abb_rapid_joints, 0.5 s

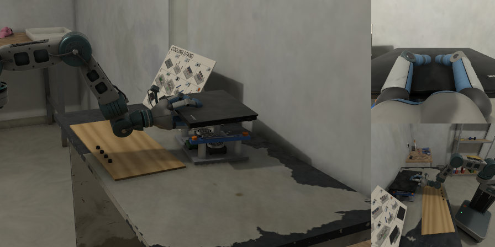R joints 42 17 75 85 -15 -77 121, 550 -654 158, 56 -82 13, -54 -48 -70, 22, tips 0 -20 156, 20 0 157, 0 21 156, -21 0 156. Torso joints 575. Base. Camera -988 -1132 641, 90 30 -32, 32 -95 1
MoveAbsJ [41.6,17.5,75.1,84.7,-14.8,-77.0,120.7], vmax, fine, tool0;
g_MoveTo 22.2;
Set_thumb [0.0,-20.1,156.2];
Set_index [20.1,0.0,156.6];
Set_middle [0.0,21.1,156.0];
Set_ring [-21.1,0.0,156.3];
Set_torso [574.9];
Set_base [0.0,0.0,0.0];

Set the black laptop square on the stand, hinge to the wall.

MoveAbsJ [42.4,16.4,75.2,84.7,-15.1,-78.3,120.3], vmax, fine, tool0;
g_MoveTo 7.3;
Set_thumb [0.0,8.7,137.5];
Set_index [-22.9,1.0,120.6];
Set_middle [-1.0,-20.9,123.2];
Set_ring [21.9,1.0,124.3];
Set_base [37.0,-0.2,-0.6];
